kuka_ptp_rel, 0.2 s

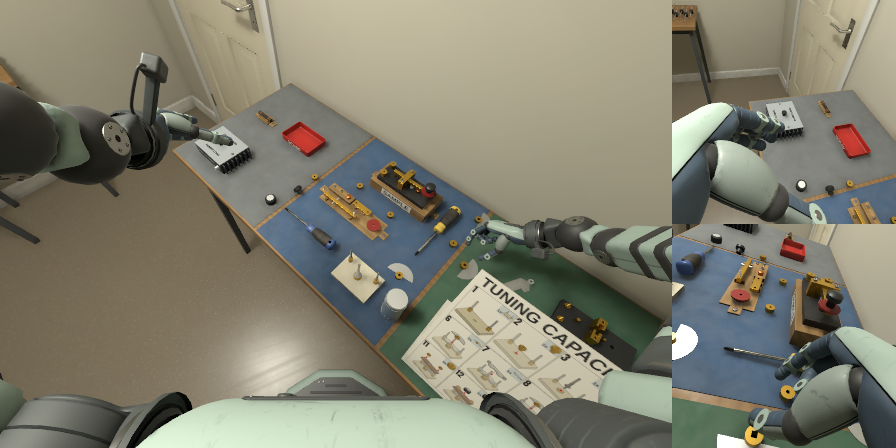R joints 102 58 14 79 -23 -36 -57, 456 -343 93, -24 46 -85, 89 46 0, 20, tips 13 17 104, 13 62 105, 5 36 62, -8 34 55. L joints 156 51 51 136 63 13 62, 484 197 433, 51 -58 -63, -62 -76 19, 81, tips 13 10 103, 18 -89 104, 3 -89 105, -11 -90 102. Torso joints 831. Base. Head 0 58. Camera 123 -1 747, 53 0 -85, 0 -100 0

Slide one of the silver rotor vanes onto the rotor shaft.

R: PTP_REL {A1 -2.67, A2 3.06, A3 1.59, A4 0.24, A5 -0.77, A6 4.79, A7 2.90}
R: GRIP(19.7)
